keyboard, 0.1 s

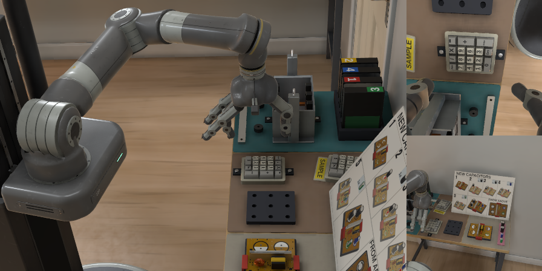R 57 1059 1327, 3 100 4, -100 3 8, 114, tips 0 -71 175, 30 125 157, 0 66 178, -30 124 157. Camera 1180, -5 63 78, 100 7 0

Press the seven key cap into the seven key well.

> a7 r14 s2 i1 l3 z38 thumb 0 -3 1 middle 0 5 0
